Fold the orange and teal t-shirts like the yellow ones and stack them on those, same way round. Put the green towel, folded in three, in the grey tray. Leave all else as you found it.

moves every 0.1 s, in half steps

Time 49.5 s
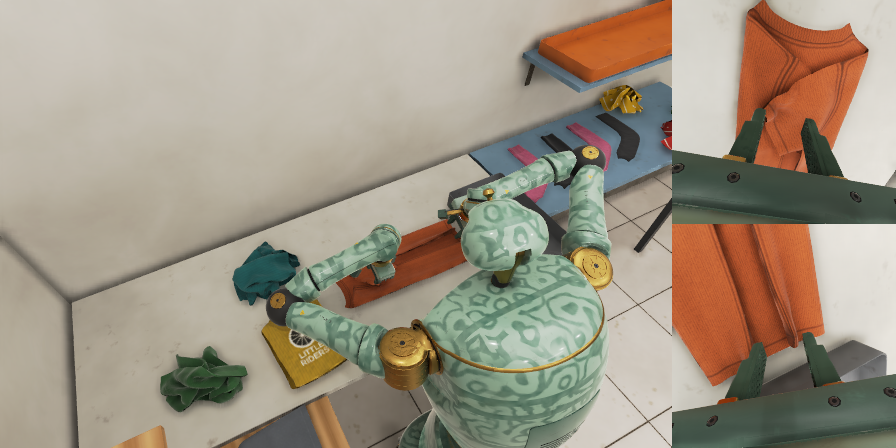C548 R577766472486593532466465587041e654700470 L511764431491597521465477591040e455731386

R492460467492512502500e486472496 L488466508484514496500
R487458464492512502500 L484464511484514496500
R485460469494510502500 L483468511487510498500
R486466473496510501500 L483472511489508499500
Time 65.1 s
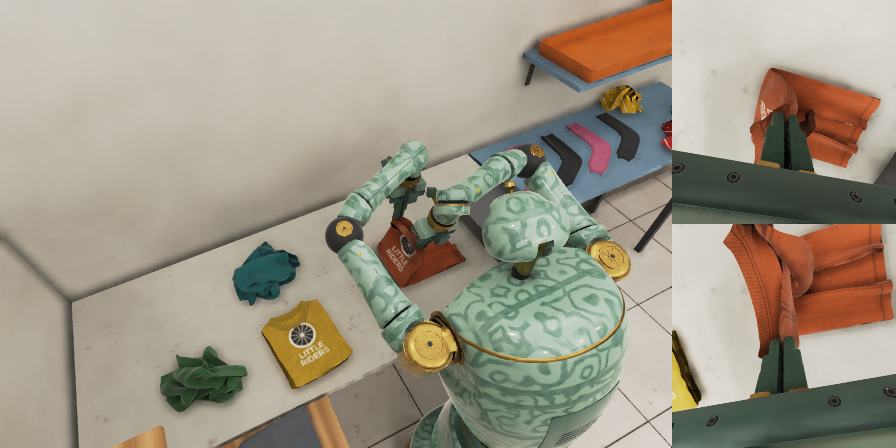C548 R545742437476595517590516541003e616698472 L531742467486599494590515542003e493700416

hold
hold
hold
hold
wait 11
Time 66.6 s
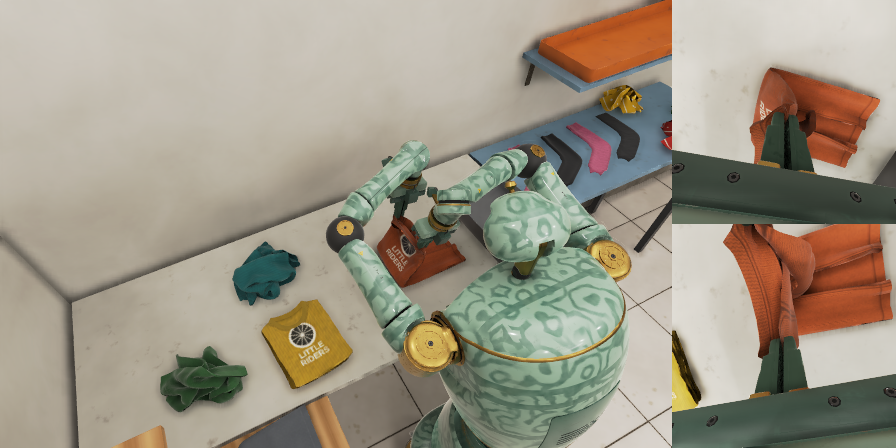C548 R545742438475595517590516541003e616698472 L531742467486599494590515542003e494700416

R504500501 L504500501
R507502502499500502500 L507502502499500502500
R514506504 L514506504
R521510508499500504500 L519510509499500504500
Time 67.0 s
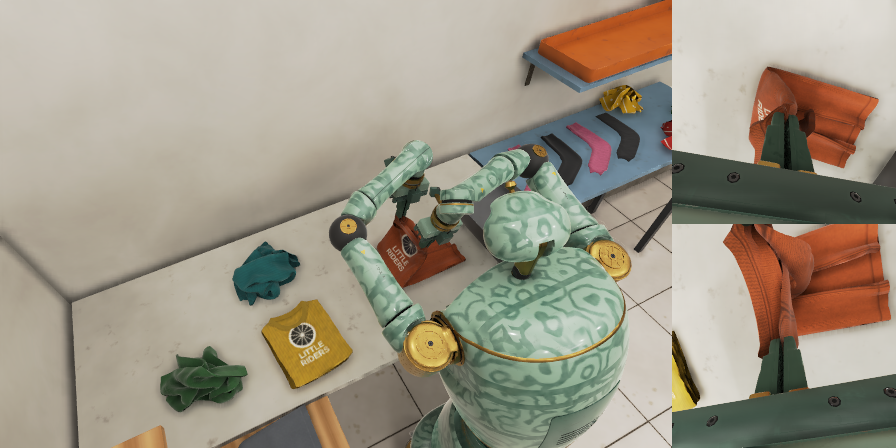C548 R547743439474595516590517541003e618699473 L533743468485599493589517541003e495700417

R526516511498500507500 L525516513498500507500
R531520514496500507500 L530520516497500509500
R534522515496500507500 L534522515497500509500
R531522514496500507500 L531522514496500507500
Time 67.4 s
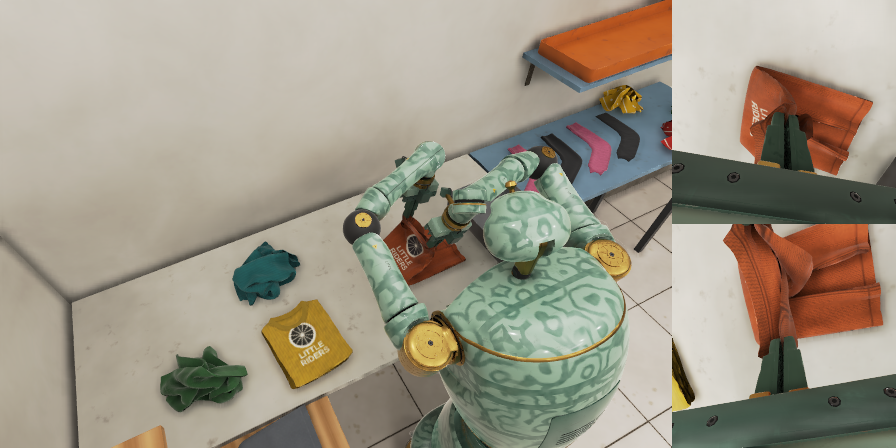C548 R553747442469594514588524541003e627704477 L540748471479597490588524541003e504701422

R531524512496500507500 L531524514498500507500
R531524512496500507500 L531526514498500507500
R531526512497500509500 L529526514498500507500
R531528512497500509500 L529528512498502507500
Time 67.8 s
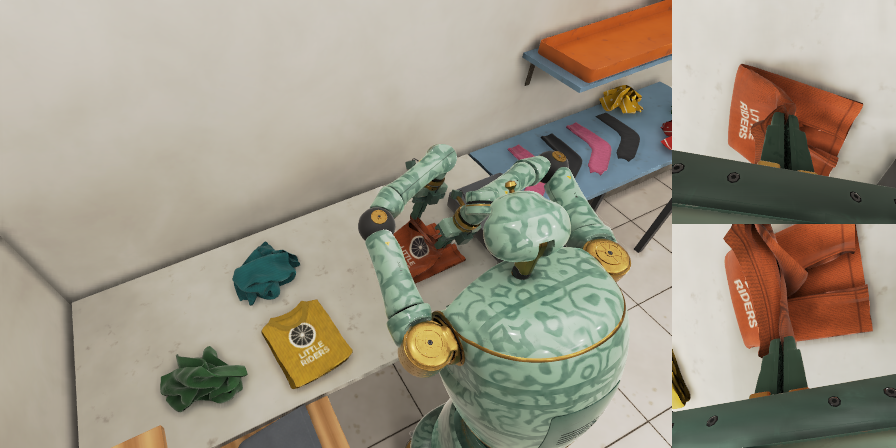C548 R560753445462592511586530540003e637712480 L546754475474596488587529540003e513704426

R531530512496500507500 L529530512498502507500
R528530510496500507500 L527530513500500506500
R526532509496500507500 L526532511499500504500
R524532510496500507500 L524532512497500505500
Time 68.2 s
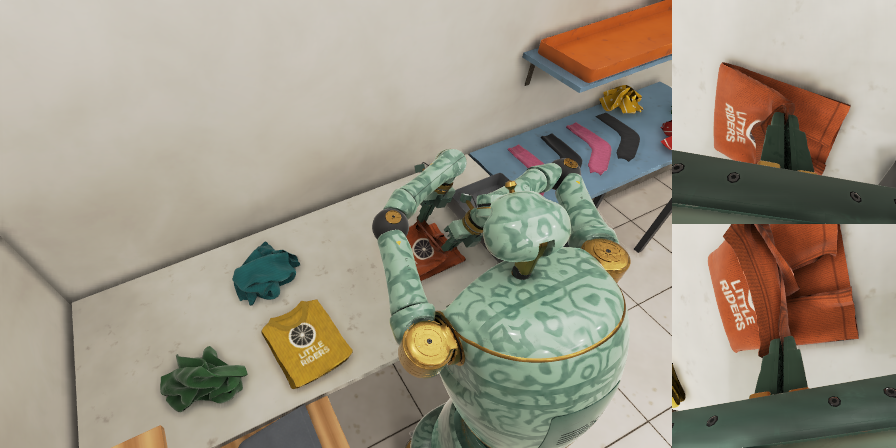C548 R566760447457590509585537539003e649720481 L552761477470594486586533539003e522709429

R524534510498500507500 L524532510497500505500
R524534510498500507500 L524532510499500504500
R521534508497500505500 L521534508499500504500
R521534506497500505500 L519534507499500504500
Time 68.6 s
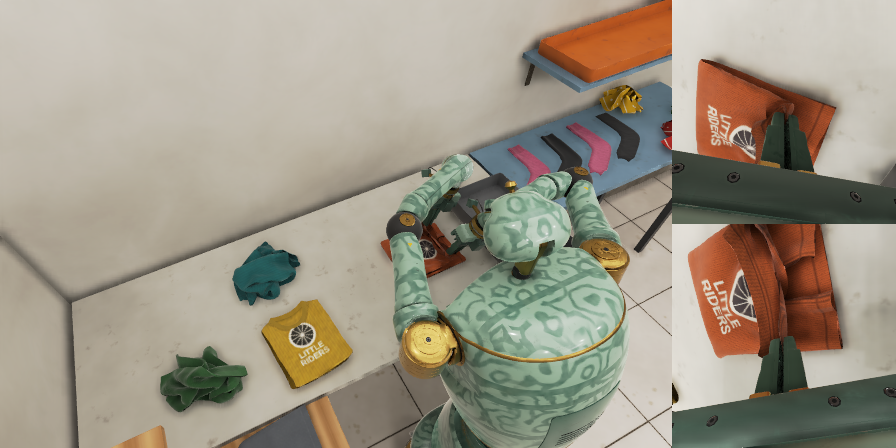C548 R570768450453588507583541538003e659727479 L557768480466593484584537539003e531715430

R516530506 L516530506
R514524504499498502500 L512524505501500502500
R509516502499498502500 L507516502501500502500
R504510501499500502500 L505508503
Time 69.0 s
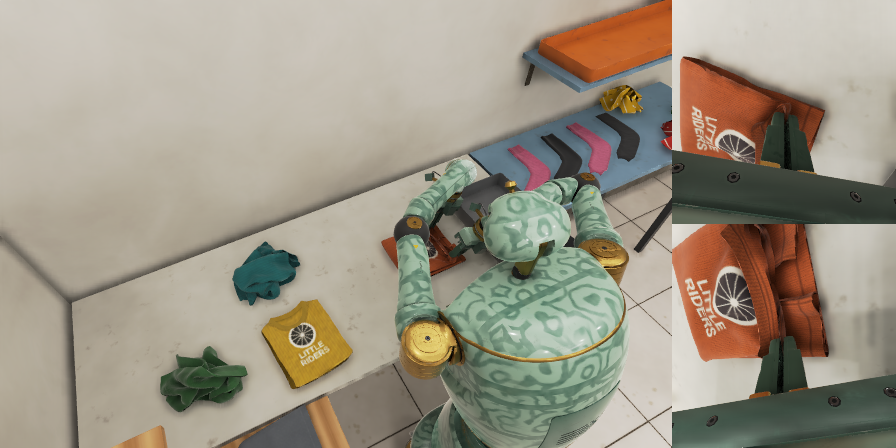C548 R573772451451587506582543538003e665732477 L559773481465592484584539539003e536719431

R502504499
L500500500
hold
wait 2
R499498498502500499510 L500500500500500500510
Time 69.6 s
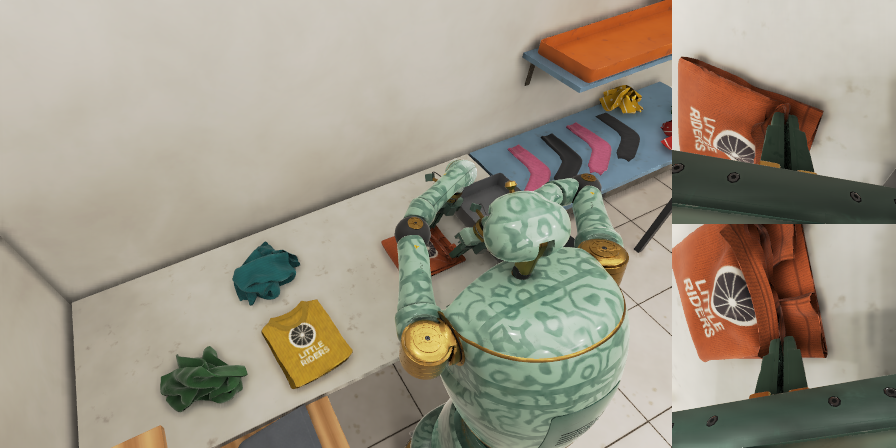C548 R573773451451587506582544538003e666732477 L559773481465592484584539539003e537719431

R500498500501500498507 L500498500499500498507
R502496499501500496507 L502496499501500498510
R502494499503500495500 L504496499503500497500
R504494501505500494513 L504496501503500495511
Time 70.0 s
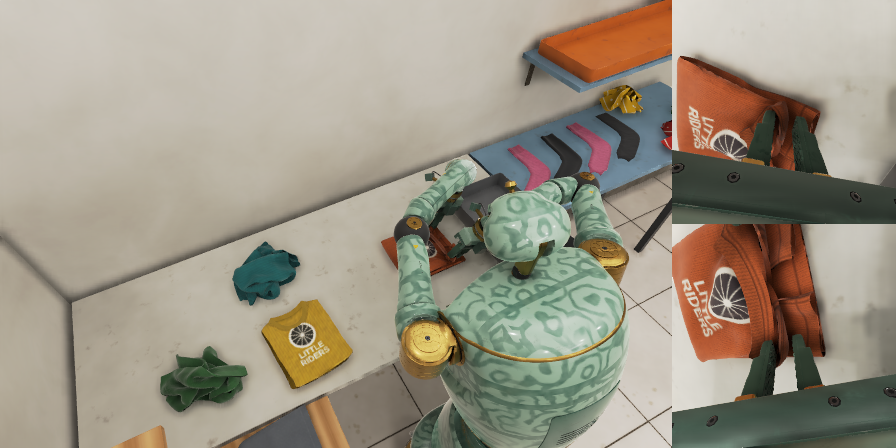C548 R573772451453588507583541538020e664731477 L559773481466593485584537539020e536719431

R507494502502500493500 L507494502500500494500
R509492502502500493508 L509492502500500494508
R509490503504500493500 L511492503504500493500
R514490504505500488506 L512490505506500492506
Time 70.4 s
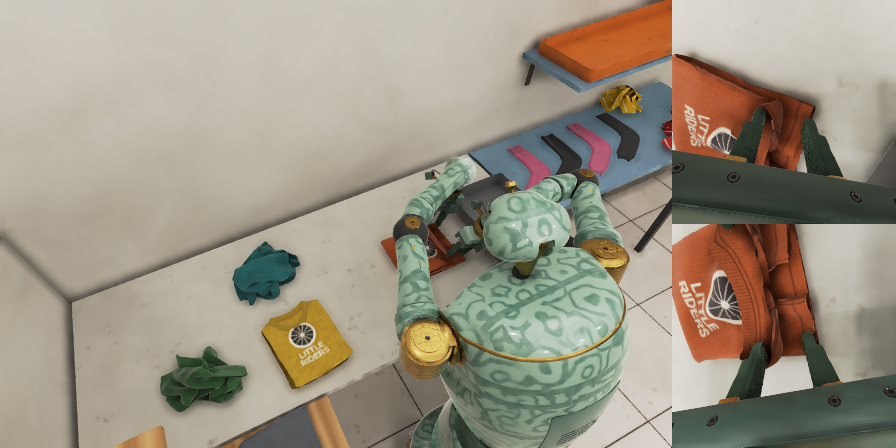C548 R575771451458590509585536539040e663728478 L561772482471595486586532540039e535719431

R519490507506502486500 L517490508505500490500
R521490508506500486504 L522488510505502488505
R521486506506500486500 L523486508506500486500
R516484506508500485500 L516484506507500488500
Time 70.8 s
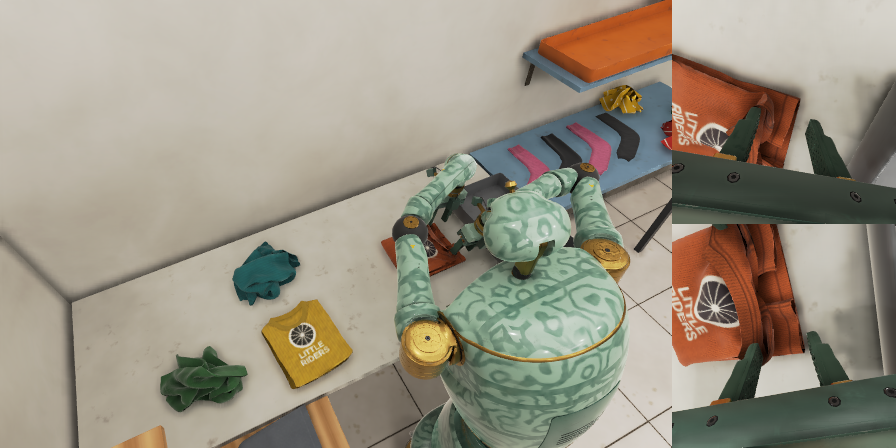C548 R579769453467594513588525540050e662723479 L565769484479597490588523541050e534718431

R509480503506500486500 L509482503505500490500
R507478502505500488500 L507478502505500490500
R504478501505500490500 L506478500503500491500
R502482499504500493500 L502482499502500493500
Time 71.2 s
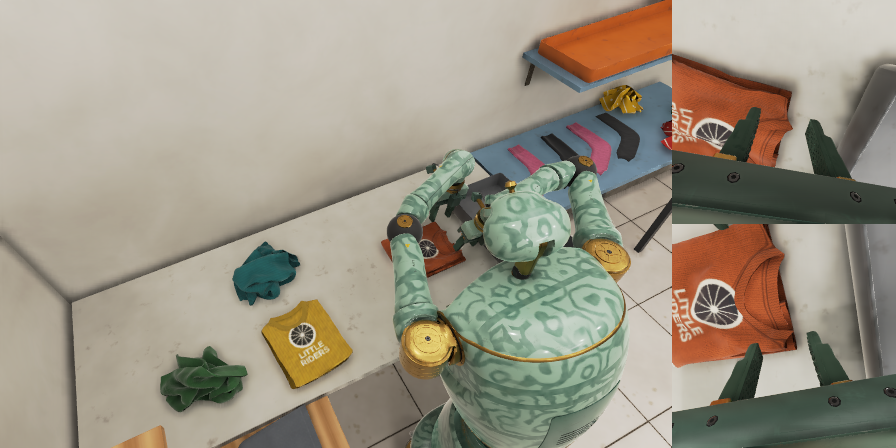C548 R581765454476595517590515541050e658716480 L567765484486599493590515541050e531716430

R500486500503500495500 L500486500503500495500
R502492499 L500492500
R502496499501500498500
L501498498
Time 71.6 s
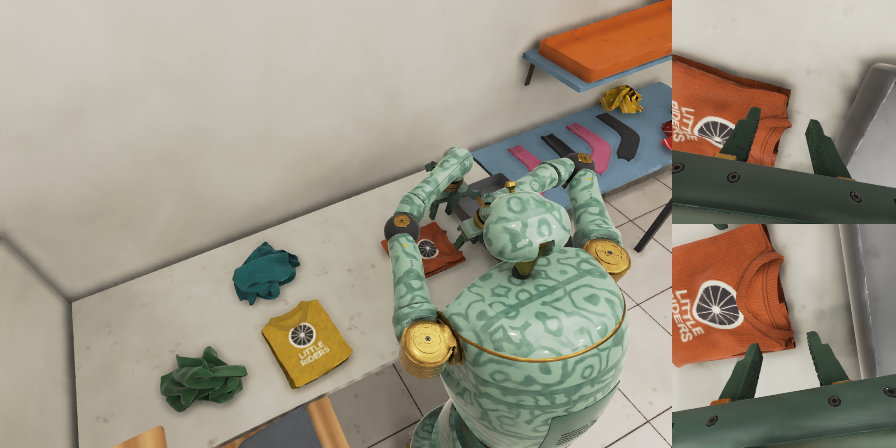C548 R581763454478596519590512541050e656714480 L567764485488599495590513541050e530716430

hold
hold
R497502497498500501500 L498500499499500498500
R493504496498500499500 L493504496497500497500
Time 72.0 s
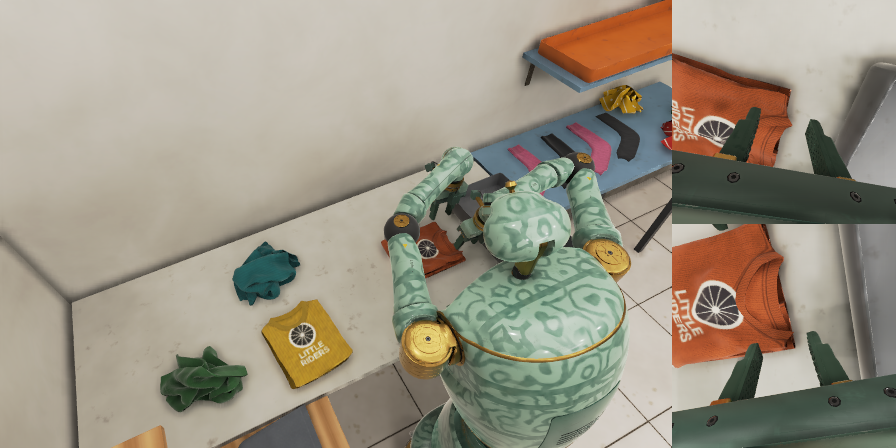C548 R581763454479596518590512541050e656714480 L567764484489599494590512541050e529716430

R488510493496500495500 L488510493496500495500
R487516491494498493500 L485514492496498493500
R487518491493498492500 L485516492493498492500
R488520493493498492500 L488520493493500492500
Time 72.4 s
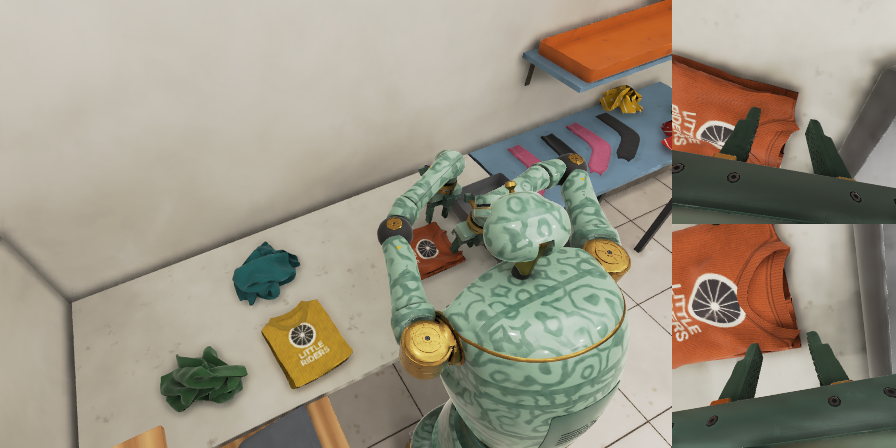C548 R578766453483598514590509542050e651716480 L564767483494599491590510542050e525718430

R492524494494500493500 L490522495496500493500
R496526495496500495500 L494524495496498493500
R497526497 L498526499
R498524499499500498500 L499526498499500498500
